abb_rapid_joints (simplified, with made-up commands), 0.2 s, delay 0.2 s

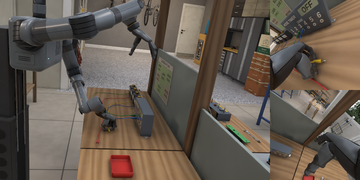R joints 95 44 -62 87 -111 88 -119, 585 22 511, 0 0 -100, 100 0 0, 96, tips 17 -13 122, 29 106 123, 6 107 125, -18 107 121. L joints 13 24 -65 89 -12 -86 117, 441 110 -2, 1 -3 -100, -69 -73 2, 0, tips 16 -34 106, 25 -55 108, 6 -44 70, -13 -41 61. Torso joints 868. Base. Camera 590 -1208 705, -1 95 -30, 99 5 13
T_ROB_R: MoveAbsJ [95.1,44.3,-61.7,86.5,-111.4,88.0,-119.2], v10, fine, tool0;
T_ROB_R: g_MoveTo 96.0;
T_ROB_R: Set_thumb [16.8,-12.7,121.9];
T_ROB_R: Set_index [29.1,106.0,123.5];
T_ROB_R: Set_middle [5.6,107.0,124.6];
T_ROB_R: Set_ring [-18.0,106.8,121.1];
T_ROB_L: MoveAbsJ [12.6,24.3,-65.1,89.2,-12.2,-85.8,116.6], v10, fine, tool0;
T_ROB_L: g_MoveTo 0.0;
T_ROB_L: Set_thumb [16.0,-33.5,106.4];
T_ROB_L: Set_index [24.7,-54.9,107.8];
T_ROB_L: Set_middle [5.6,-43.8,69.6];
T_ROB_L: Set_ring [-13.2,-40.5,61.2];
Set_torso [868.5];
Set_base [0.0,0.0,0.0];

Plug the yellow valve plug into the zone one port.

T_ROB_R: MoveAbsJ [95.2,44.2,-61.7,86.4,-111.4,88.0,-119.3], v10, fine, tool0;
T_ROB_L: MoveAbsJ [12.8,25.3,-64.6,91.3,-10.5,-87.5,117.2], v50, fine, tool0;
T_ROB_L: Set_thumb [19.1,-46.2,101.2];
T_ROB_L: Set_index [23.7,-43.3,101.3];
T_ROB_L: Set_middle [5.6,-43.8,66.1];
T_ROB_L: Set_ring [-13.3,-41.6,57.7];
Set_torso [867.6];
